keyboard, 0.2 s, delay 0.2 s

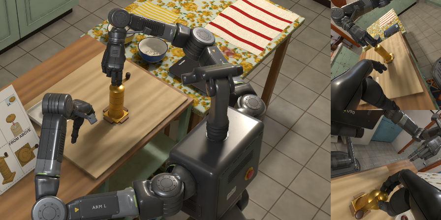R -44 1366 1442, 0 100 1, -7 1 -100, 18, tips 16 26 125, 24 60 126, 6 59 126, -10 43 56, -22 42 51. L -142 1338 1176, 1 100 0, -40 0 -92, 94, tips 15 7 125, 24 -101 125, 6 -102 126, -10 -40 66, -21 -39 59. Base. Camera 1571, 7 72 69, 100 -9 0

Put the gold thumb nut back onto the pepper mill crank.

R> a1 x15 thumb -1 1 -2
